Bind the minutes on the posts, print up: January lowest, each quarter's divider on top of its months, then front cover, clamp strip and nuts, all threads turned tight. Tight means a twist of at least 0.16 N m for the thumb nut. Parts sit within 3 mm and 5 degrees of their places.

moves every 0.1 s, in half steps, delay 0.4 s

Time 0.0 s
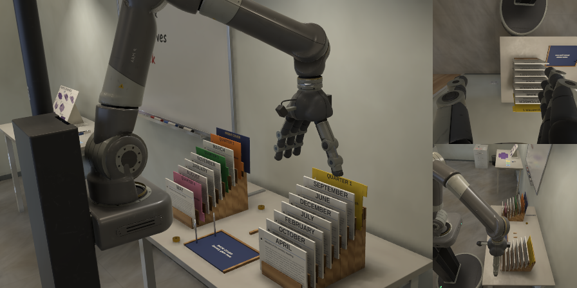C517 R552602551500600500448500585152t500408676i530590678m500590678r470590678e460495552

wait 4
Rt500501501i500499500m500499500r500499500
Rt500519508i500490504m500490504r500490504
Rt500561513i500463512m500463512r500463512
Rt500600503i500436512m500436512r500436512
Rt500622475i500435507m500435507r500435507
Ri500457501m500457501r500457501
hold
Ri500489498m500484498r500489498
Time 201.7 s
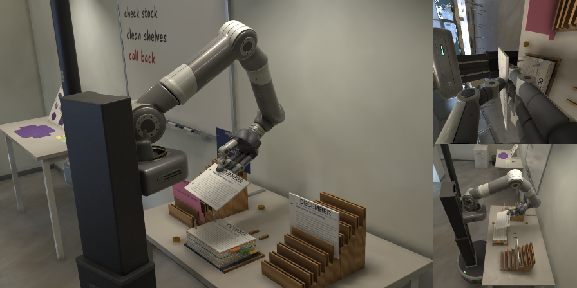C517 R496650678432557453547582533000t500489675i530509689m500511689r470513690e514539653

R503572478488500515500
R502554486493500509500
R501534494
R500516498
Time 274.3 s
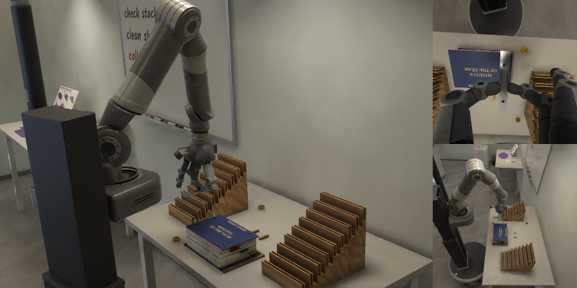C517 R475662662494600496443500582010t500480658i530599675m500514660r470595676e474516605

hold
hold
hold
hold
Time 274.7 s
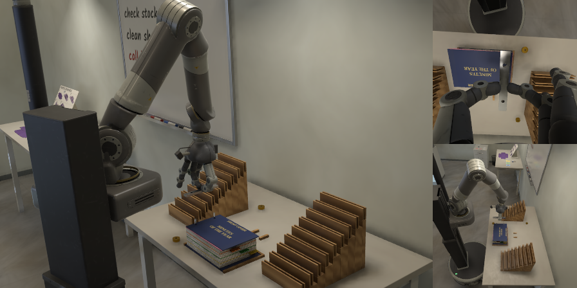C517 R476662663494600495443500582010t500480658i530599675m500514660r470595676e474516605

R500508500e500510500
R500524500e500524500
R500540500e502538502
R500548500e505544505
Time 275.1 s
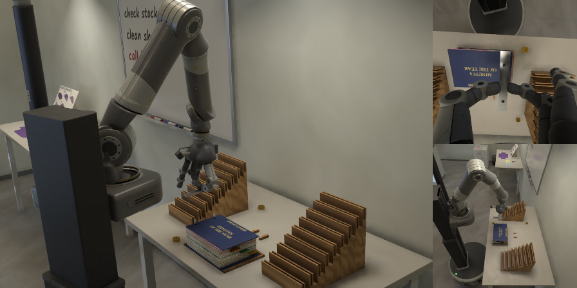C517 R476662663494600495443500582010t500480658i530599675m500514660r470595676e474516605

R500546500e503542504
R500540500e500540500
R500540500e500540500
R500540500e500540500
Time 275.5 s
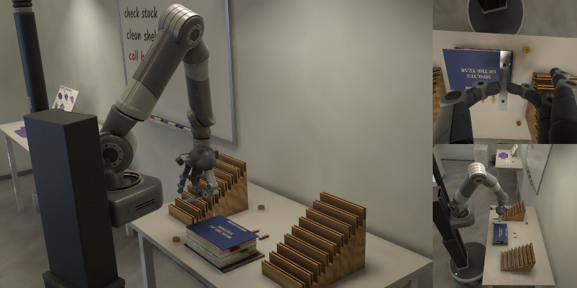C517 R476669663494600495443500582010t500480658i530599675m500514660r470595676e474521605

R500532500e495536495
R500518500e489526491
hold
hold
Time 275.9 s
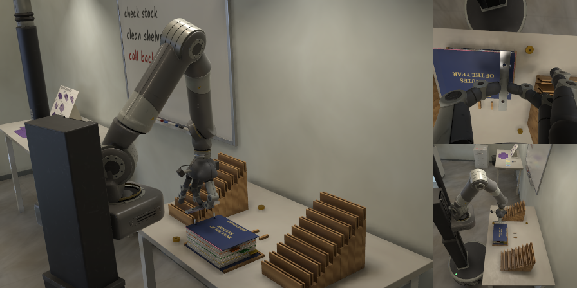C517 R476679663494600495443500582010t500480658i530599675m500514660r470595676e475530606

hold
hold
hold
hold
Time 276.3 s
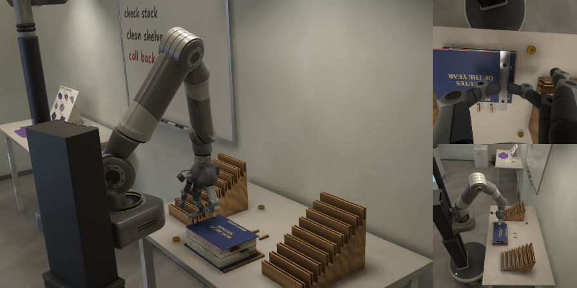C517 R476682663494600495443500582010t500480658i530599675m500514660r470595676e473536605

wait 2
R501504508502500502500
R504508519504500502500
R505512523504500502500
R504514521504500502500
R503516510504500502500
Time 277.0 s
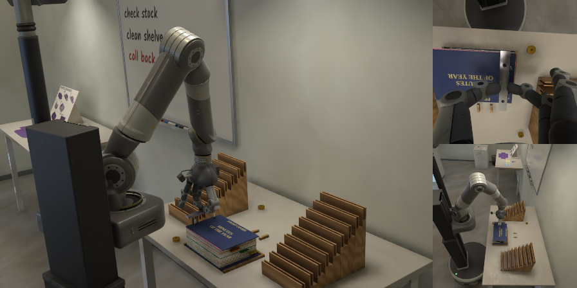C517 R476682663494600495443500582010t500480658i530599675m500514660r470595676e474536605

R502516502
R500514500
R500510502
R500510500
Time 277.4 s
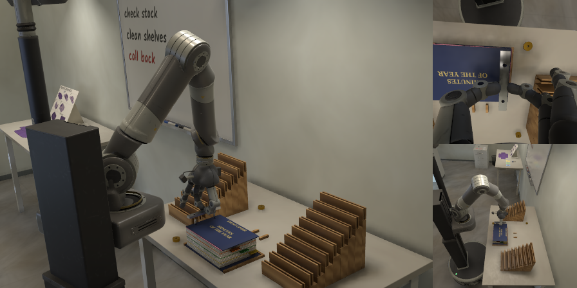C517 R477685667492600498443497582010t500480658i530599675m500514660r470595676e478539607

R500508500
R500504500
R500502500
hold
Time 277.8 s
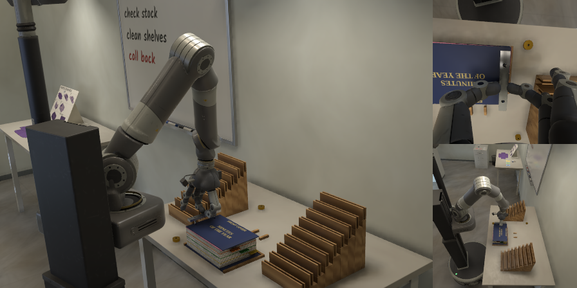C517 R477688668491600499443496582010t500480658i530599675m500514660r470595676e480541608

hold
R500506500
R500512500
R500516500
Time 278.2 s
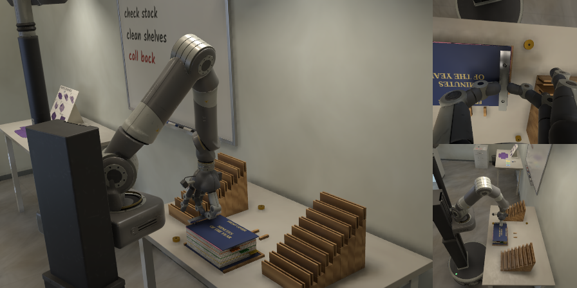C517 R477689668491600499443496582010t500480658i530599675m500514660r470595676e481542609

R500514500
hold
hold
R500500500
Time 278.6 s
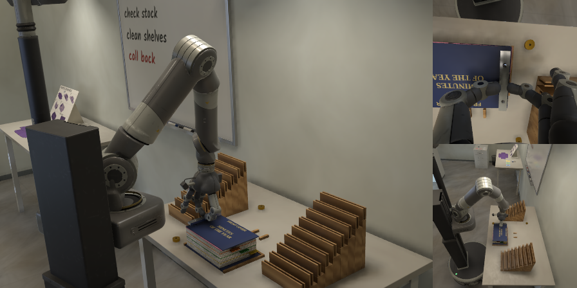C517 R477691668491600499443496582010t500480658i530599675m500514660r470595676e482542610

hold
Rt500504498i500499500m500493496
Rt500501499m500498499
Rt500499500i500501500m500501500
Rt500498500i500501500m500502500
Rt500496500m500504500
Rt500491500i500509495m500511500r500511494
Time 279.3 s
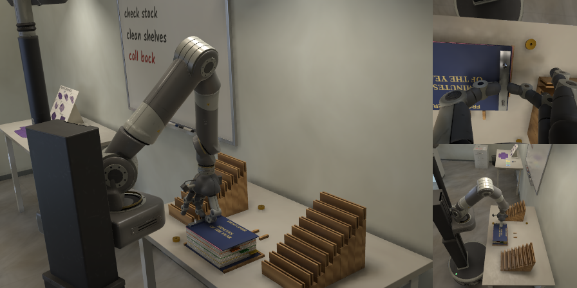C517 R477693668491600499443496582010t500480658i530599675m500514660r470595676e483543611

Rt500493500i500517489m500511500r500519489
Ri500517488m500508500r500520488
Ri500514490r500518488
Ri500510492r500512491
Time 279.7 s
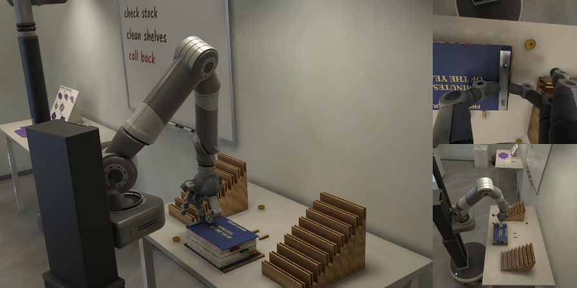C517 R477693668491600499443496582012t500479658i530600675m500515660r470595676e483543611

Ri500507494r500508494
Ri500504496r500505496
hold
hold
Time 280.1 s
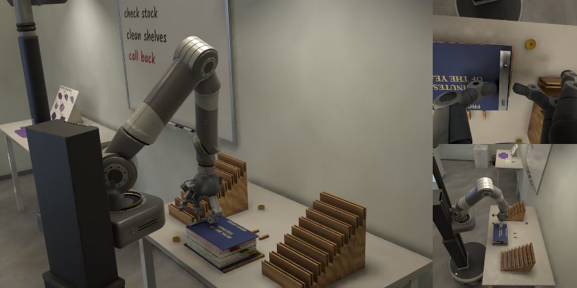C517 R477693668491600499443496582030t500472658i530617663m500526660r470616664e483543611

R500498500i500501499
R500486500
R500470500
R500452500
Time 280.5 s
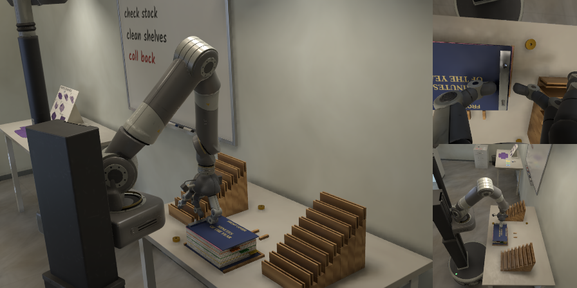C517 R477693668491600499443496582031t500472658i530624657m500526660r470625657e483543611

R500438500
R500438500
R500448500
R502470500
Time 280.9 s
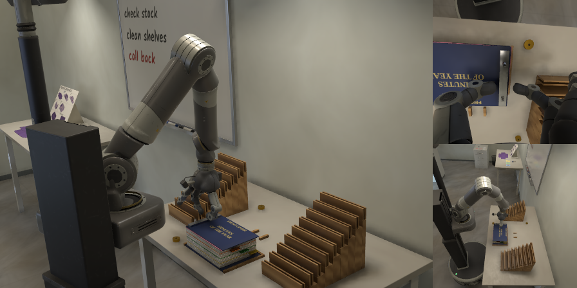C517 R477689668491600499443496582031t500472658i530624657m500526660r470625657e481541609

hold
hold
hold
R498500500
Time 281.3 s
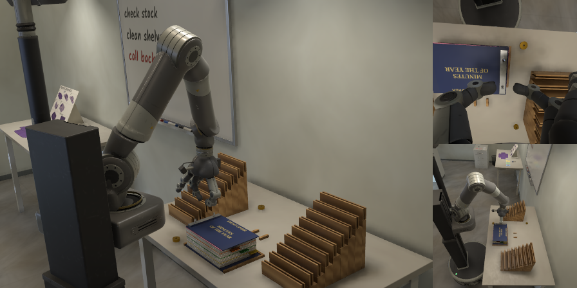C517 R477675668492600499443496582031t500472658i530624657m500526660r470625657e472535602

Rt500493508m500507507
Rt500473519m500527517
Rt500454520m500550519
Rt500446511m500555510
Rt500463502
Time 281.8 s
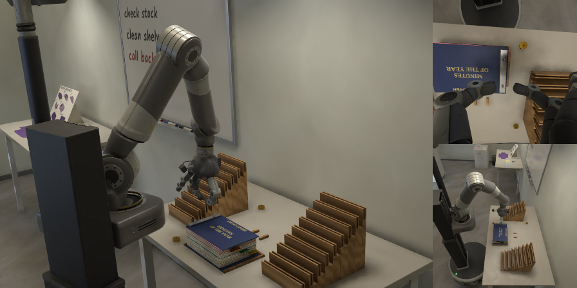C517 R477675668491600499443496582031t500472658i530624657m500526660r470625657e472534602

Rt500480498m500518497
Rt500490497
hold
R498500502t500500498m500497499
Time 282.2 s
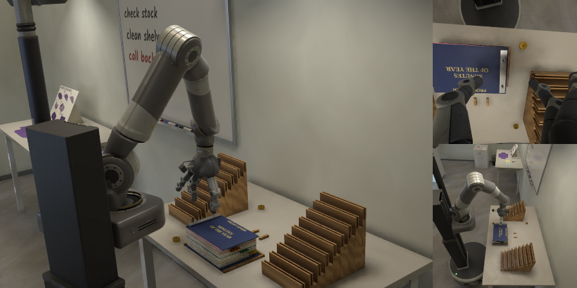C517 R477675668491600499443496582099t500440678i530624657m500563680r470625657e472534602

R489502511500494500500t500510499m500489500
R477504521500486498500m500489500
R464506532500476498500t500510499m500489499e511508526
R451510540502468498500t500508499m500489499
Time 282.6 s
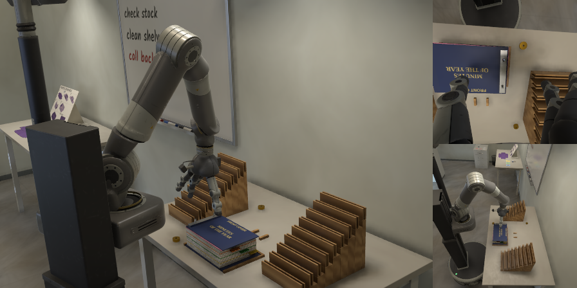C517 R477675668491600499443496582152t500410677i530624657m500590678r470625657e472534602

R440514545504456499500t500507500m500489500
R432518546504444499500t500506500m500488500
R433524538504438500500t500507500m500487500
R440528527504434500500t500507500m500488500
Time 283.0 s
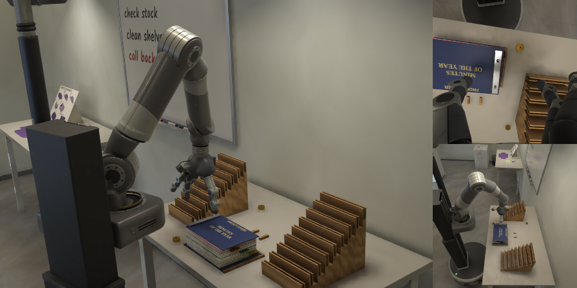C517 R472676672492600498435497576135t500419676i530624657m500577678r470625657e473535606

R450530510506432501500t500508499m500488500
R458532495506430501500t500508499m500488500
R471538474504434500500t500509500m500488500e523522513
R483544456504440502500t500509500m500488500
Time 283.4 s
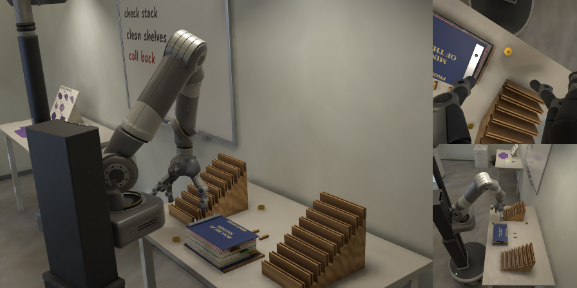C517 R458680682494600498410496544112t500427676i530624657m500563678r470625657e476540617

R498546447504456502500t500510500m500488500
R508544449502474500500t500510500m500488500
R506538466500486500500t500510500m500488500
R504530484t500511500m500495500
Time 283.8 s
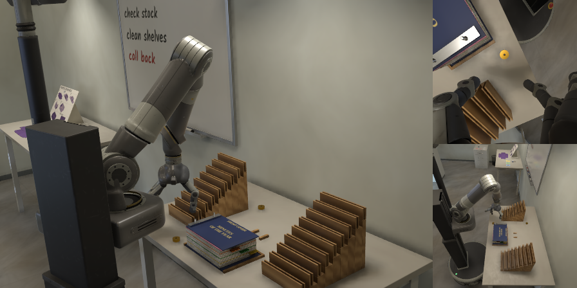C517 R449688681495600498400495492089t500436676i530624657m500549678r470625657e480545623

R503516494t500512500m500495500
R500504498500500500500t500512500m500497500
Rt500512500
Rt500512500
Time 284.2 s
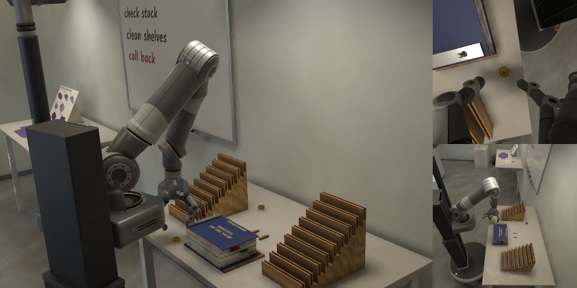C517 R449698671494600498406494467064t500447676i530624657m500535678r470625657e483548624

Rt500502499i500500501m500494499
Rt500508498i500496504m500485496r500497503
Rt500502500i500500501m500498500r500499500
Rt500509499i500496503m500492498r500498502
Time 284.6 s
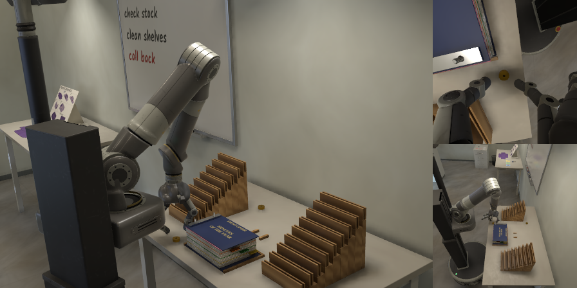C517 R449700670494600498406494467047t500460676i530624657m500530678r470625657e484549625

Rt500502501i500502498m500509502r500502498
hold
R498502500i500503497
R498512498i500505496r500503497
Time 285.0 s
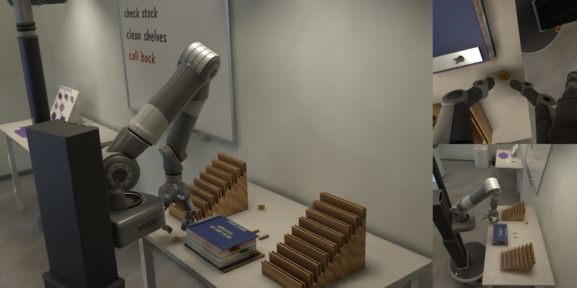C517 R450700670494600498406494467030t500467675i530623659m500520676r470623659e484549625

R499522494
R499528496
R498530498i500504496
R500526500
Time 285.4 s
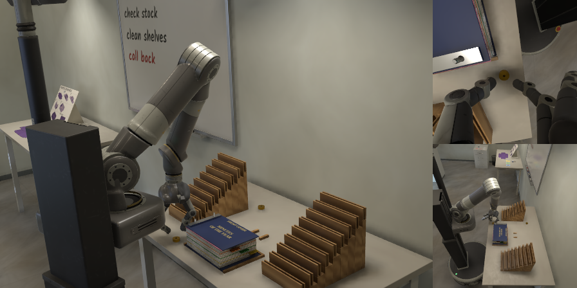C517 R450700670494600498406494467034t500469676i530621661m500527677r470622659e484549625

R500520500
R500512500i500504496
hold
Rt500499500
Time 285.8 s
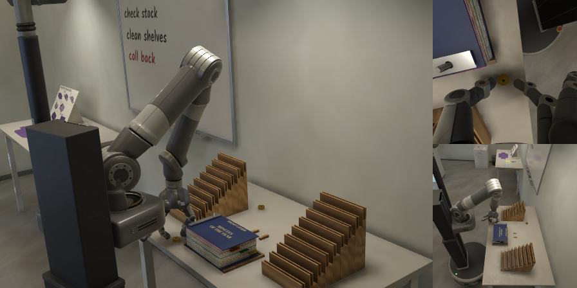C517 R449706669494600498406494467036t500469676i530623659m500529678r470622659e485553630

hold
Rt500503500i500503497m500497500r500502498
Rt500506500m500494500
Rt500502500i500502498m500496499r500501499
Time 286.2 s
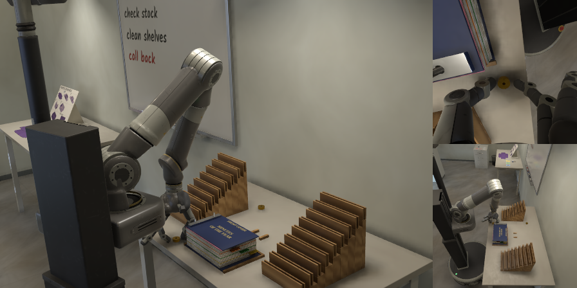C517 R449708669495600498406495467036t500470676i530622660m500529678r470622659e485554632

Rt500507498i500499501m500490497r500499501
Rt500511497i500496504m500484495r500495504
Ri500493506m500485495r500492506
Rt500510498i500492506r500491507
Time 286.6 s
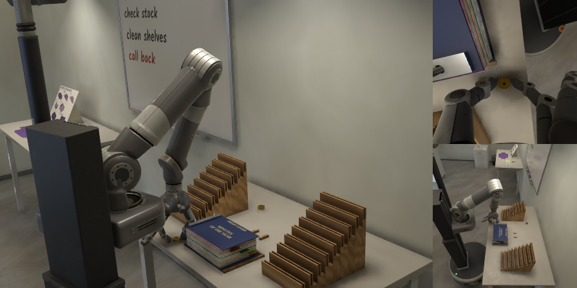C517 R449708669495600498406495467033t500471675i530621660m500527678r470622660e485554633

Ri500492506m500488496r500492506
Ri500493505r500492505
Rm500487496r500496503
Ri500498501r500497502
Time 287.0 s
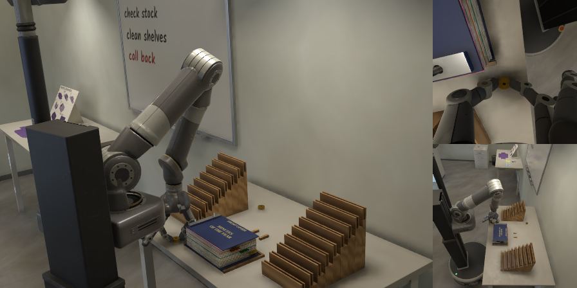C517 R449709669495600498406495467021t500475674i530616665m500520676r470615665e485554633

Rt500510497r500496502
Ri500499501m500486495r500499500
Ri500496502
R500500498
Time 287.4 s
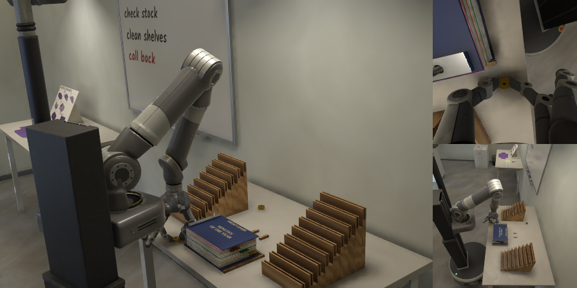C517 R449709669495600498406495467021t500476675i530608670m500520676r470608670e485554633

R500492498i500498501
R502480500500502500500i500497502
R504460500500506500500i500496502
R508442499500512500500i500497501
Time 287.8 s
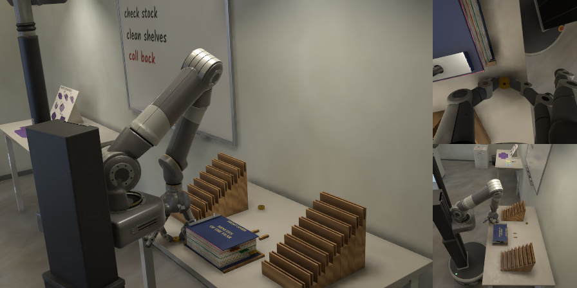C517 R449709669495600498406494467020t500476675i530605672m500520676r470601674e485554633

R515422496500522500500e481452423
R523408497500534500500i500498501
R533412496498552502500i500496502
R539430495498566502500
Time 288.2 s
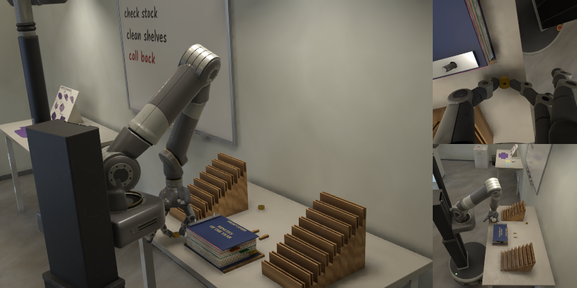C517 R450702669495600498405494470020t500476675i530601674m500520677r470601674e484551628

R545456493500572500500
R545478493500576500500
R545490493500578502500i500498501
R547494494500576500500
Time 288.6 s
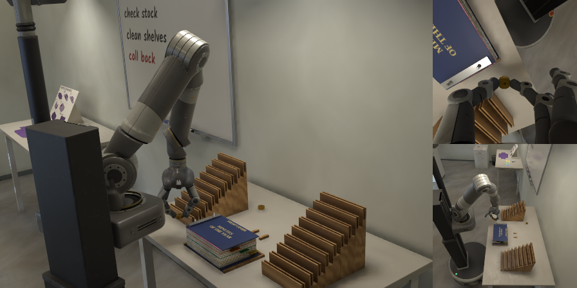C517 R456683668494600499400494502020t500477675i530598675m500520677r470601674e477539610

R549492492500566500500
R545492493500554500500
R531508496500534500500
R514522498498514500500
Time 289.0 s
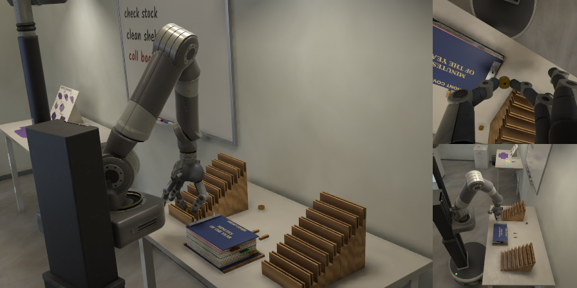C517 R466679667495600503418494557020t500477675i530596676m500520677r470601674e470533603

R506518501
R502506500500500498500
hold
hold
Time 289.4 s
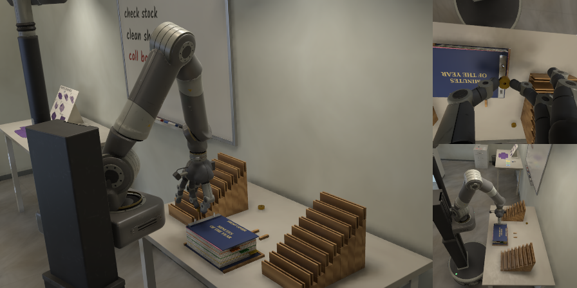C517 R474679665496600504443494582020t500477675i530595676m500520677r470601674e468532602

hold
hold
hold
R511498507e513508496
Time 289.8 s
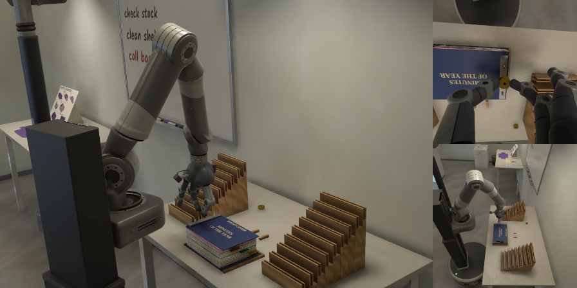C517 R474681665496600504443494582020t500477675i530595676m500520677r470601674e469533604

R522498515
R526500515
R526500517
R526500517
R526502517
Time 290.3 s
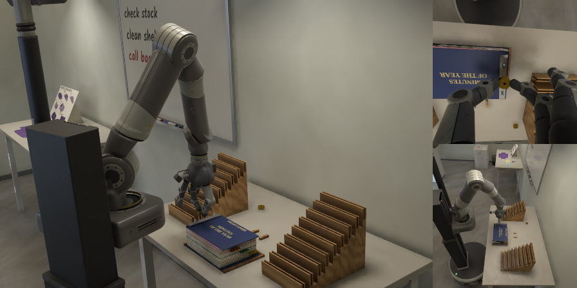C517 R475681666496600504443494582020t500477675i530595676m500520677r470601674e470533603

R523504513
R517504510
R509506505
R504508502
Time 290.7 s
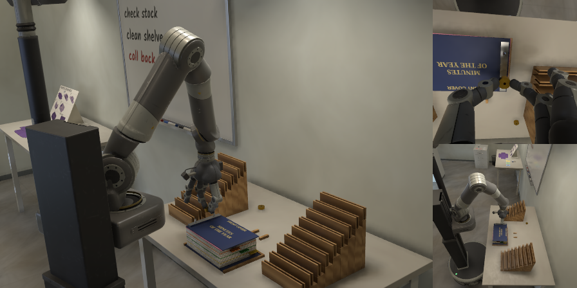C517 R481681670496600504443494582020t500477675i530595676m500520677r470601674e474536604

R500508500
R498508500
R498508500
R500506500
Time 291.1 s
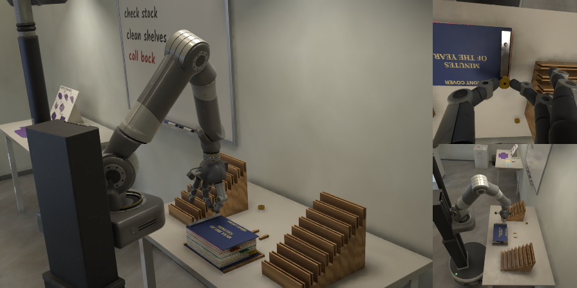C517 R485682672496600504443494582020t500477675i530595676m500520677r470601674e477538605

R500504500
hold
hold
R500506500
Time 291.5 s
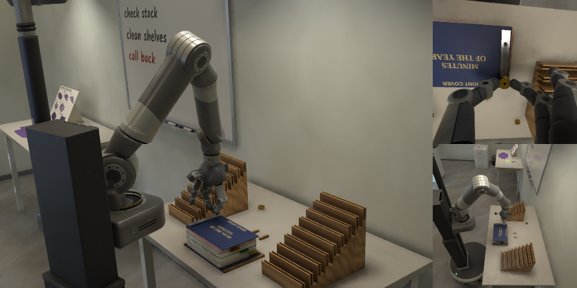C517 R485684672496600504443494582020t500477675i530595676m500520677r470601674e478539606

R500512500502500498500
hold
R500502498500500500500
hold
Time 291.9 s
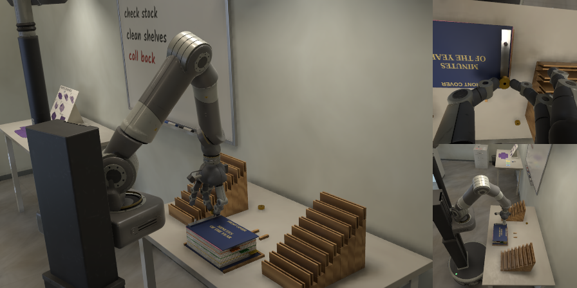C517 R485684672496600504443494582020t500477675i530595676m500520677r470601674e478539607

hold
R500504500
R500506500
hold
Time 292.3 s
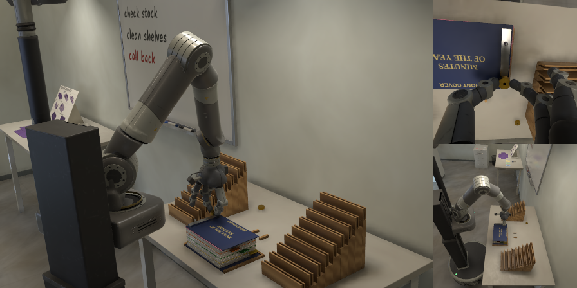C517 R485686672497600505443494582020t500476675i530595676m500520676r470601674e479540607

hold
R500504498500530500500
R500502498500562500500
R498502500500584500500
R500504498500598500500
R500504498500604500500
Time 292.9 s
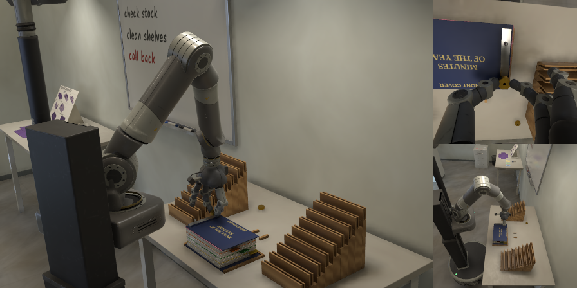C517 R485686673497600505443494582020t500476675i530595676m500520676r470601674e479540608

R498504498500604500500e466488532
R498502498500604502500
R498502498500604502500
R498504498498604500500
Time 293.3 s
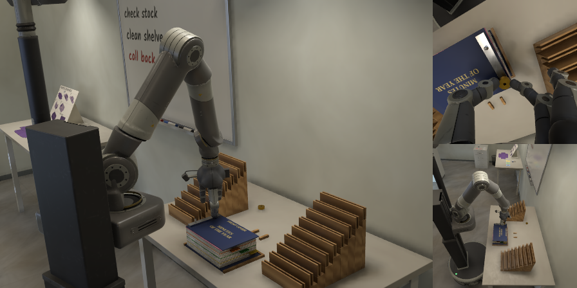C517 R485686673500600506499494600020t500477675i530595676m500520676r470601674e472536613

R498504498498606500500
R498504498500610500500
R498504498500610500500
R498504498500608500500
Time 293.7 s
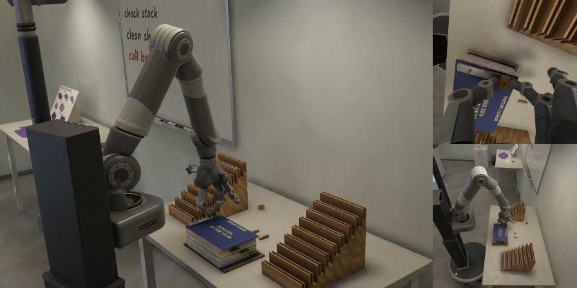C517 R485686673504600505571494570021t500477675i530595676m500521676r470601674e464533620

R498504498500608502500
R499504496500608502500e487504525
R498504498500610500500
R496504498498610500500
